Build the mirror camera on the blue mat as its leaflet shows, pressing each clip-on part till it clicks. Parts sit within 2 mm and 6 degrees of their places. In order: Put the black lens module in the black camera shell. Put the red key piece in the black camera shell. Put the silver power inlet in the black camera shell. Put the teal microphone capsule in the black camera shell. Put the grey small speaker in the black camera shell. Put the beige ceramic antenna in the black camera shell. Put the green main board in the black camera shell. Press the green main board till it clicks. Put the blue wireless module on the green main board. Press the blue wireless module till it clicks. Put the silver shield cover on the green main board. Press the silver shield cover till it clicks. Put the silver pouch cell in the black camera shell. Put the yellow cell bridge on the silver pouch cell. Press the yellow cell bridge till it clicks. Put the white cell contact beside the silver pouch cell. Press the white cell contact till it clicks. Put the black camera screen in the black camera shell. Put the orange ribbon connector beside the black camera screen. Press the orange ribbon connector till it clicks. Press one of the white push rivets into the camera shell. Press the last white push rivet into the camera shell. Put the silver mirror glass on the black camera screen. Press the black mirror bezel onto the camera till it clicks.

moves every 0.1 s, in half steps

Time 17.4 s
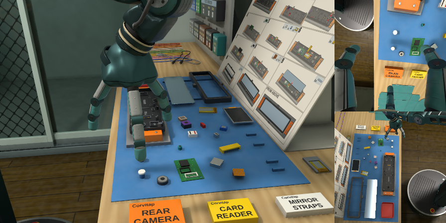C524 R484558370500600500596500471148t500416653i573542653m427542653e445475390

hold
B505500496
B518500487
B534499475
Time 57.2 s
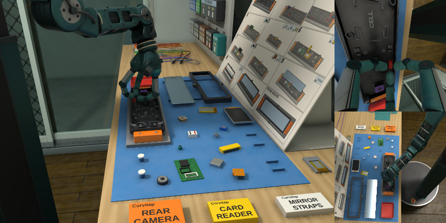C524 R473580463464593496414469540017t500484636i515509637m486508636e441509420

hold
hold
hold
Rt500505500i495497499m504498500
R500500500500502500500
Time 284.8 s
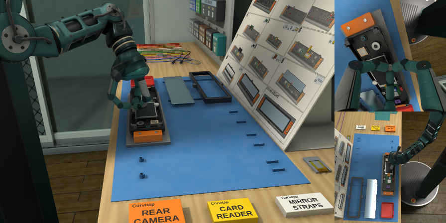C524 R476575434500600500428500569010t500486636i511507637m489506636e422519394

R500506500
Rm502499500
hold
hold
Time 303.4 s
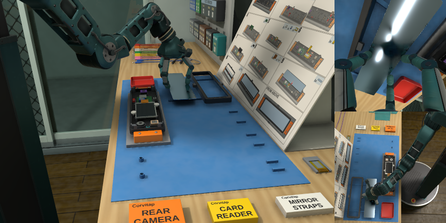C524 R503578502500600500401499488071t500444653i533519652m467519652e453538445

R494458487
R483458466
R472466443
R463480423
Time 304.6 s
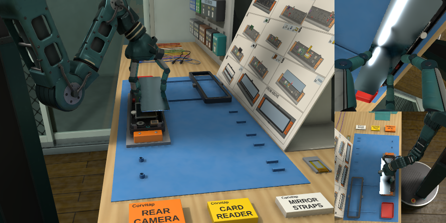C524 R482569459500600501401500489071t500444653i533519651m467519652e436554414

R477502450
R481504462
R486506470
R489508479
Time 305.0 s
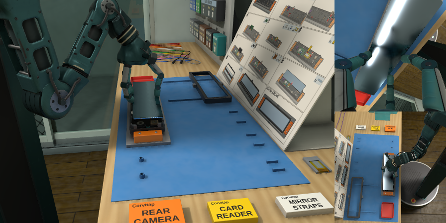C524 R477570449500600500401500489071t500444653i533519651m467519652e431556407

R495508490
R498504496
hold
hold
R500502500
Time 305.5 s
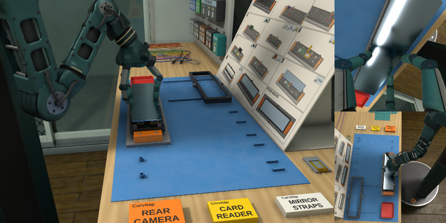C524 R476571448500600500401500489071t500444653i533519651m467519652e430556405

R500508500499500497500
R500510500
R500510500
R500510500
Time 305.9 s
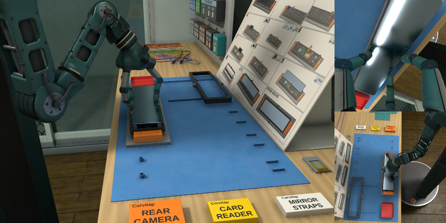C524 R477574448501600500401501489071t500444653i533519651m467519652e429556403

hold
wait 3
Rt500522497i488493496m511493496
R502500501t500510499i501501500m498501500
Rt500497500i517510501m483510501
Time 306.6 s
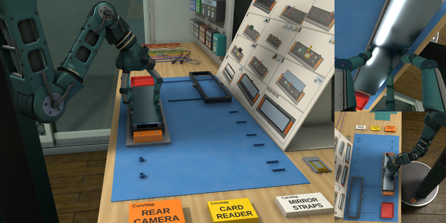C524 R477574449502600500401502489071t500444652i533519651m467519651e428556403

R500498500t500492500i523513501m477513501
R500496500t500490500i524514500m476514500
R500492500t500491500i511507500m489507500
R500482500t500496500i503502500m497502500
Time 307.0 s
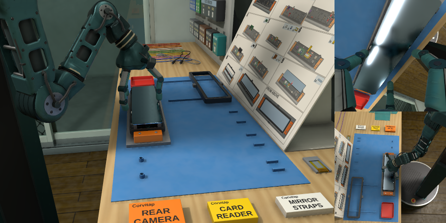C524 R477573449501600500401501489114t500435652i557533653m443533653e429556404

R500476500t500501500
R500476500t500502500
R500478500
R500484500
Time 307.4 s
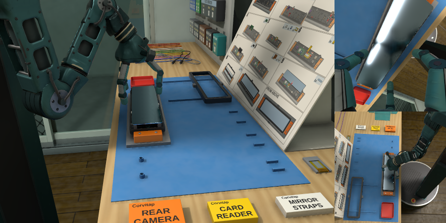C524 R477568449501600500401501489113t500436652i556533653m444533653e431556407

R500490500
R500494500
hold
hold
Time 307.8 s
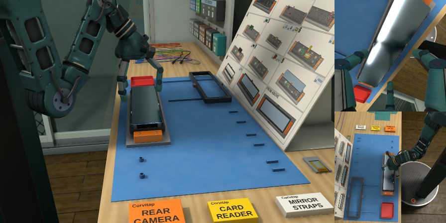C524 R477566449501600500401501489113t500436652i556532653m444533653e432555408

hold
R506500506t500493500i505503500m495503500
R515500514t500487500i510506500m490506500
R526500526t500483500i514508500m486508500
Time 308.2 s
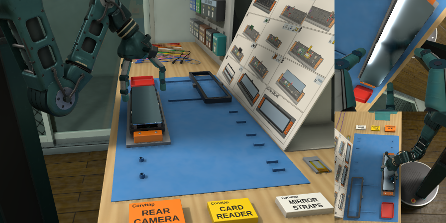C524 R479566451501600500401501489130t500426653i563537653m437537653e433555410

R538500538t500490500i512507499m488507499
R549498550t500493500
R559498560
R565498569
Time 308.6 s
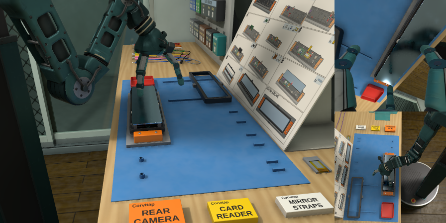C524 R490566462501600499401501488148t500416653i573542652m427542652e441552419

R569498574
R571498575
R572498573503500499500
R572498573
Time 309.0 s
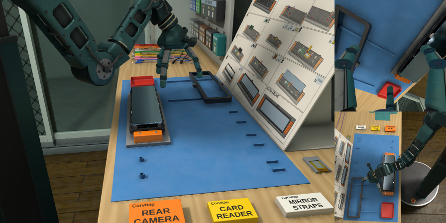C524 R506566479500600499401500488148t500416653i573542652m427542652e452545432

R572498573
R571498575
R568498573
R563498565
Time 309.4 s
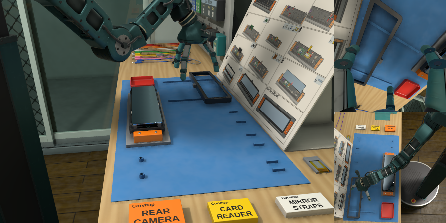C524 R520565493500600499401500489148t500416653i573542652m427542652e463533444

R556500558
R546508547503500499500
R534518536
R519528519
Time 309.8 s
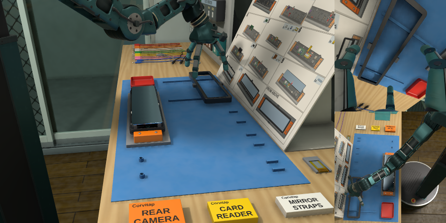C524 R531568504500600500401500488148t500416653i573542652m427542652e471520452

R507532507
R502526501
R500516500
R498508499
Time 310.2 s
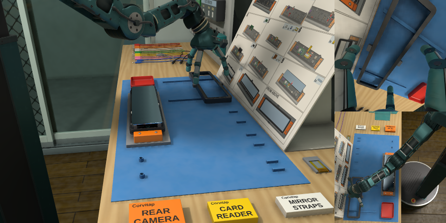C524 R531573504500600500401500488148t500416653i573542652m427542652e471520452

hold
hold
hold
R500506500
R502514501
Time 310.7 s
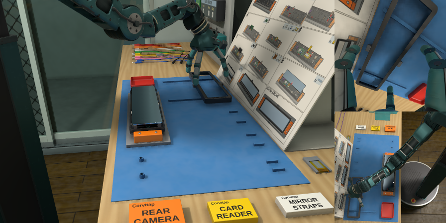C524 R531574504500600500401500488148t500416653i573542652m427542652e471520452

R503524499
R503528499
R501528498
R501522498
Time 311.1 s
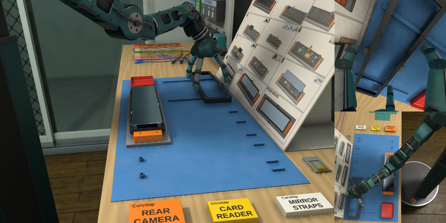C524 R532580504500600500401500488148t500416653i573542652m427542652e471520452

R501516498
R500510500
hold
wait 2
Rt500506500i494497500m505497500
